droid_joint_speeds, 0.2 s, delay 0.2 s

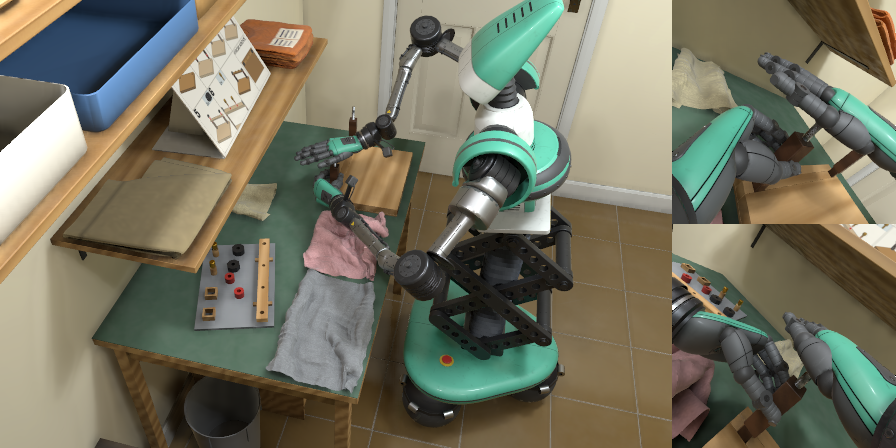R joints -66 145 56 121 6 -48 106, 525 21 117, 40 24 -88, 77 43 47, 29, tips 56 104 75, 26 142 99, 4 153 102, -17 144 98, -39 121 88. L joints 48 53 -67 107 7 5 126, 506 6 104, -4 -97 -22, -99 6 -9, 19, tips 18 -29 127, 21 -63 127, 4 -62 125, -13 -61 122, -28 -67 109. Torso joints 197. Base. Camera 133 1469 1286, 18 -72 -67, -97 -25 0

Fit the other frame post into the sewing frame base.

[-0.02, 0.06, -0.07, -0.04, -0.08, 0.00, 0.10, 0.70, 0.000, 0.000, 0.000, 0.000, 0.000, 0.000, 0.000, 0.000, 0.000, 0.000, 0.000, 0.000, 0.000, 0.000, 0.000, -0.03, -0.02, 0.01, -0.04, -0.01, 0.03, -0.02, 0.96, 0.000, 0.000, 0.000, 0.000, 0.000, 0.000, 0.000, 0.000, 0.000, 0.000, 0.000, 0.000, 0.000, 0.000, 0.000, 0.009, 0.000, 0.000, 0.00]
